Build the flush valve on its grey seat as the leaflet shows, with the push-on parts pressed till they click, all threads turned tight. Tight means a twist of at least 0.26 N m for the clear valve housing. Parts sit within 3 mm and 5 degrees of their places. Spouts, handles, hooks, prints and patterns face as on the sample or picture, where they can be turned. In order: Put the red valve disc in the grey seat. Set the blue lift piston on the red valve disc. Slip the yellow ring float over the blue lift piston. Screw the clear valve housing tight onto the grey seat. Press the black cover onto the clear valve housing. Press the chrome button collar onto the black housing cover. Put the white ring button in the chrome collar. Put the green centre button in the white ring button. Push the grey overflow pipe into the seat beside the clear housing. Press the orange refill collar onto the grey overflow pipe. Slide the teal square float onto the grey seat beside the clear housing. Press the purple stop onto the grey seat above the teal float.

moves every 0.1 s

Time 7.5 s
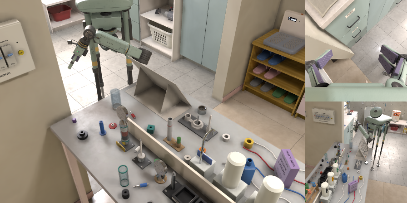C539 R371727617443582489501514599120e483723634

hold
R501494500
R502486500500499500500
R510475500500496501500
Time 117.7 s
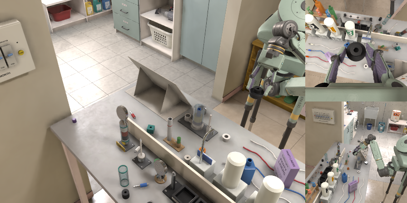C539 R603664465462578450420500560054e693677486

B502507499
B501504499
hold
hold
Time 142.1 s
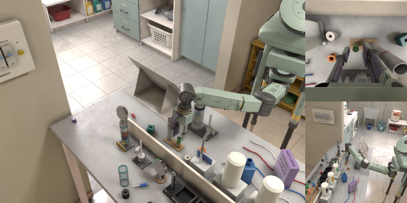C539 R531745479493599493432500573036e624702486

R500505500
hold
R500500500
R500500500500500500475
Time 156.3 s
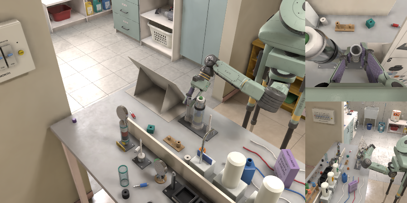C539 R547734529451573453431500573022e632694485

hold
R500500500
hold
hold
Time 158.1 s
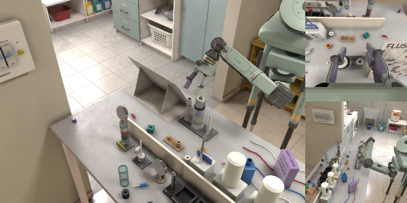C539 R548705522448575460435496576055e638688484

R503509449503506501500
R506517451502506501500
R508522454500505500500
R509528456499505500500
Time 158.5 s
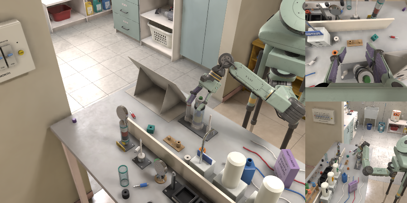C539 R550713498444576468443493582055e652701473

R510531459499505499500
R512534462498505498500
R512538464497505498500
R512541468497504499500
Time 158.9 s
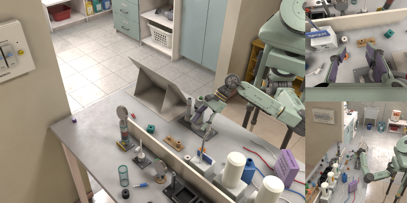C539 R554727483444577470449496586055e666714468

R513542473498503499500
R513541478498502499500
R511536485498501499500e517525498
R508527490
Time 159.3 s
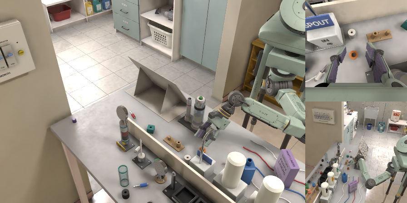C539 R560746473444577469452500588055e676726466

R505517495
R503509498
hold
hold
hold
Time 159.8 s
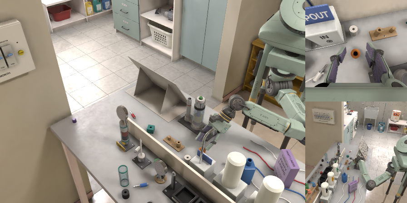C539 R561749472444577469452500588055e678729466

R500506500
R501512499
R501518499
R500520499
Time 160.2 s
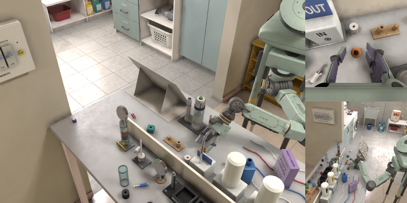C539 R561754471444577469452500588055e679732466

R500517500
R500510500
R500505501
hold
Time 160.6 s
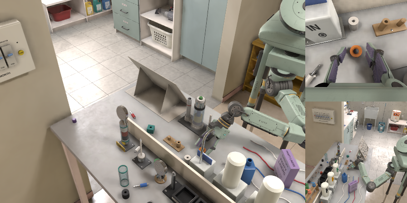C539 R561759471444577469452500588055e680735466

R500500500
R500500500500500500464
hold
R500500500
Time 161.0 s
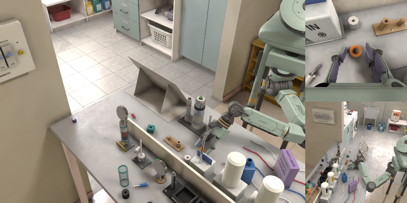C539 R561759471444577469452500588048e680735466

hold
hold
hold
hold
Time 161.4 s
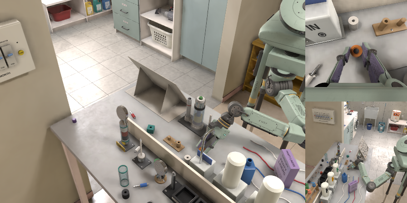C539 R561759471444577469452500588032e680735466

hold
hold
hold
hold
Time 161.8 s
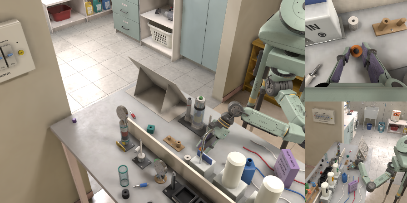C539 R561759471444577469452500588032e680735466

hold
R500492500
R499483501
R496472504501500500500
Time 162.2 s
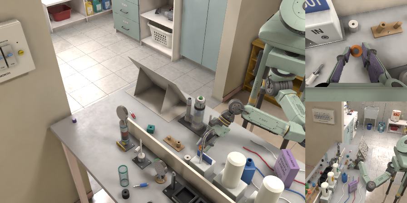C539 R561756471444577469452500588032e679733466

R493461508
R489456514502499499500
R487456519503498499500
R485457524503498499500
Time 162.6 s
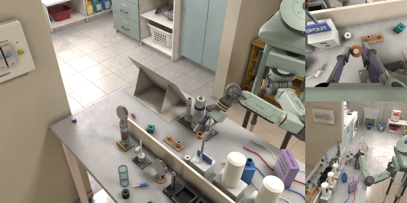C539 R556735478445578471450497587032e670721466

R484459528502498499500
R483462532502498500500
R483466536501498500500
R484470539499498500500
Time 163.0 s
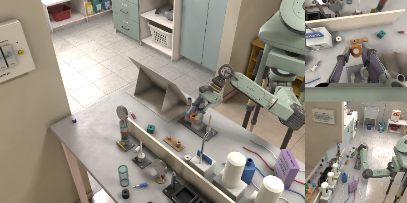C539 R549719493447579471448496585032e656707470

R485473541
R487478545498499501500
R491485547497499501500e471480518
R498493550497499501500
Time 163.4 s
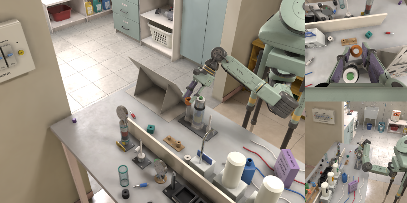C539 R544711514446578467446499584032e643696478

R504502548498499501500
R510510541
R512515530
R509515515
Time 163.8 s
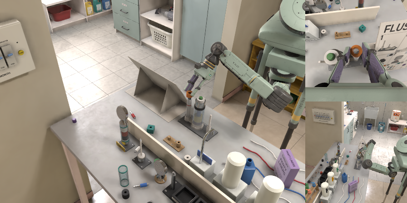C539 R549715530446576465445499584032e637692483

R503513504500500499500
R500508500
hold
R500500500
R500500500
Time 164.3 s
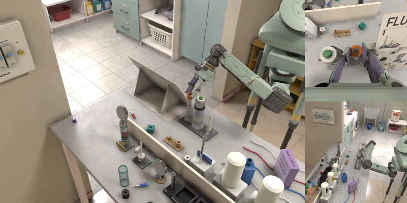C539 R549718530446577465445500584032e636693483

R500501500
R500504500
R500508500501500500500
R500511500
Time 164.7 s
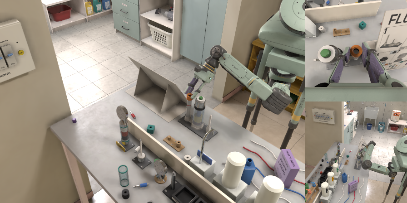C539 R549720530446577465445499584032e636694482

R500512499
R500512499
R500512500
R499516500
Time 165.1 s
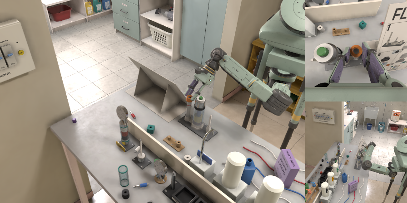C539 R549723530445575465445499584032e637695481

R498519499e497511497
R498519499
hold
hold
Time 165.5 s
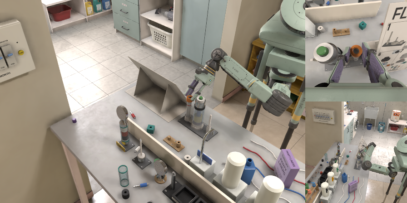C539 R549723530444575464445499584032e636696481

R498509499
R499500499
R499498500
R500498500
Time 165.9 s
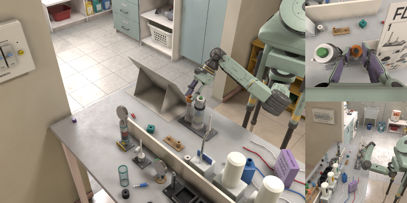C539 R549723530447577465445500584032e636696481

hold
hold
R500499500500500501512
hold
hold
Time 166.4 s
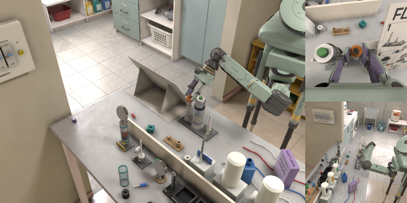C539 R549722530446577465445499584037e636696481

R500501500
hold
hold
hold
hold
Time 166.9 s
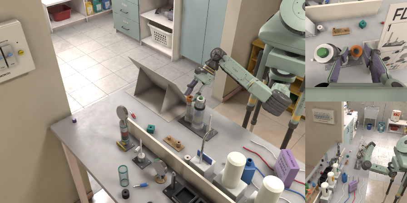C539 R549723530446577465445499584044e637696481

R500492500
R500484500
R500477499
R497474496500500500513
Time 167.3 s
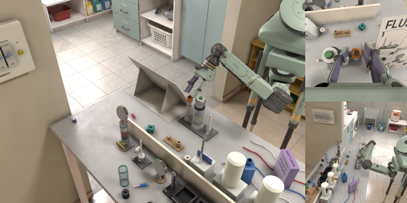C539 R549717529446577466445499584044e637693482

R489479484499501500500
R481488472498503501500
R473498465496507502500
R468506464495510503500
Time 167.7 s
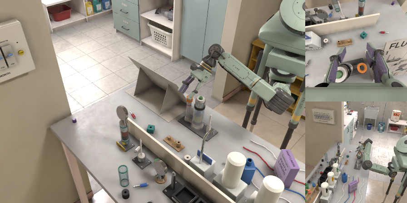C539 R539711517442575467452502588057e639693481

R466515469494513503500e502524489
R467521476494516502500e499527490
R469526483496517500500
R472528488498517498500
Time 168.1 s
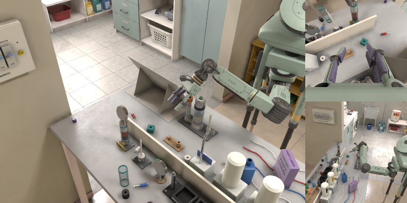C539 R525720508435573476473507596057e638704477

R474530492499517497500
R475530495500517496500
R475529498502517495500
R475529500503517495500
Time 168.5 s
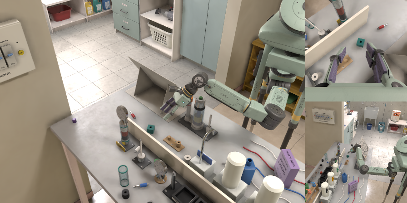C539 R515732506436577491496508600057e633713477

R474530501503516495500
R473529503503515495500
R472527504504513496500
R473523505503511497500
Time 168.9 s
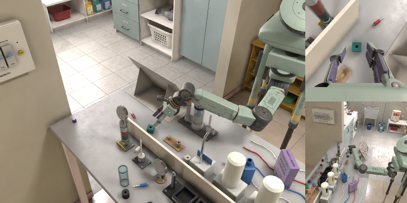C539 R503744507443581510519502598057e623721482

R479516504502506499500
R486508504501502500500
R494503502
hold
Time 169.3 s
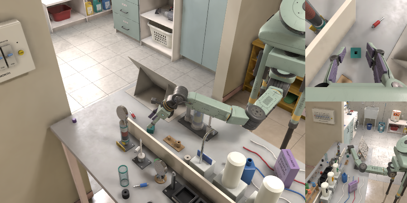C539 R497749508445582515525499597057e617723487

R500500499
hold
R500501500
R500506500
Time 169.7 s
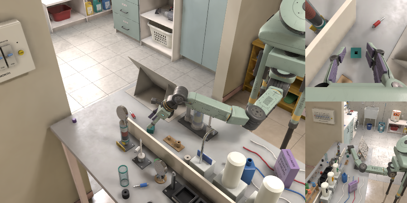C539 R497749508445582514524500597057e617723487

R500513500
R500518500
R500521500
R500518499499500500500
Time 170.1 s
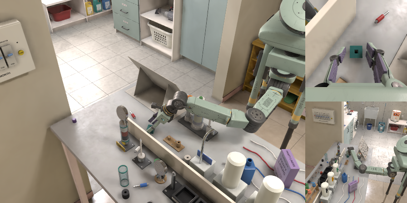C539 R497758508445582514524500597057e618727486

R500511500
R500504500
hold
R500501500500500500472
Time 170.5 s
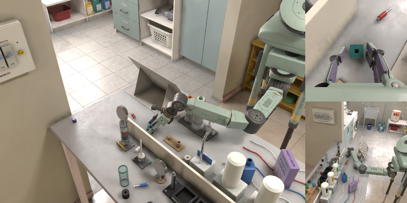C539 R497759508444582514524500597057e618728486

hold
hold
hold
hold
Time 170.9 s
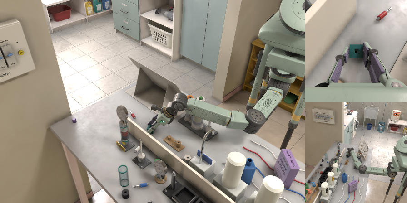C539 R497759508444582514524500597035e618729486

hold
hold
hold
hold
hold
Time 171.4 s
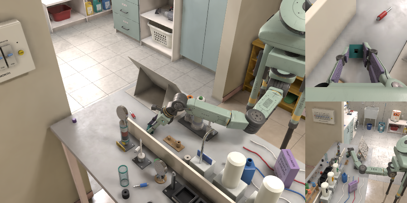C539 R497759508444582514524500597034e618729486

R502493499
R506485497
R518477491501498499500
R530473485502495498500
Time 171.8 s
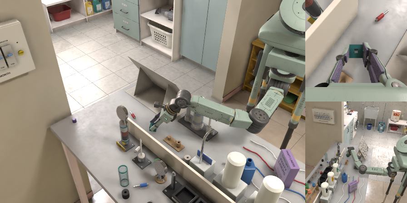C539 R500754506444582513523500597034e621726484

R538472482504491497500
R542471482505488496500e530488483
R542473484505485495500e528488486
R541475486505483494500
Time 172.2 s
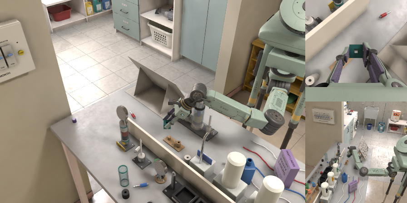C539 R520740498447584508502492600034e634720476

R539477488505482494500
R539478489504482495500
R538480490502481496500
R538481492501481497500
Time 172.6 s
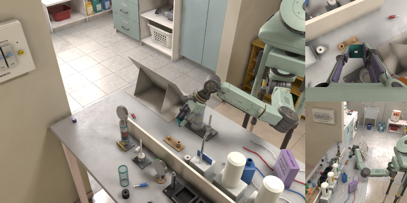C539 R535732493451587499478489597034e646713472

R538482494500481498500
R539482496499481498500
R540483498497481499500
R541485502495482500500
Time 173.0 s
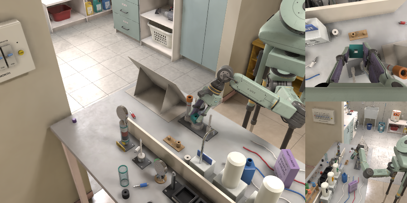C539 R554723492455587481448492585034e658704471

R543487509492483501500
R543490516491485502500e523480504
R536496524493490502500
R524502527496494501500
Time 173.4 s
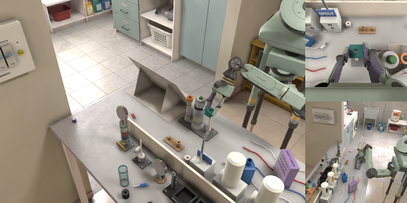C539 R569720498456583464434498576034e668696472

R512508519498497499500
R504511508
R500509502
hold
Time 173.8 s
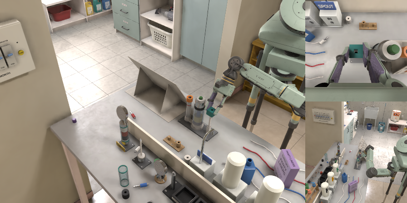C539 R573724503458582461432500574034e668694473

hold
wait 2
R500503500499500500500
R500505500498500500500
R500507500
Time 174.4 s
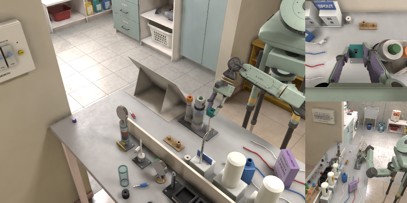C539 R573724503458582461433501574034e668694473

R500507500
R501505500
hold
hold
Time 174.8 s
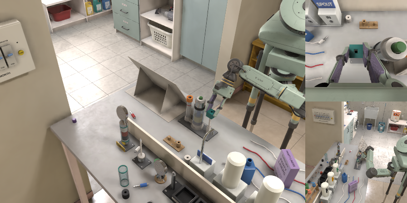C539 R573727503458582460433501574034e668695473

hold
R499508500
R499517500
R500525500
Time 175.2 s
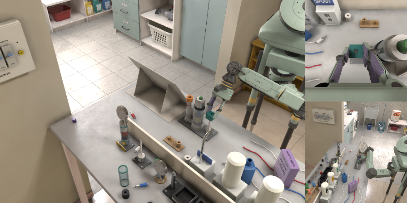C539 R573730503458582460432502574034e668696472

R500531500
R500529500
R500524500
R500517500
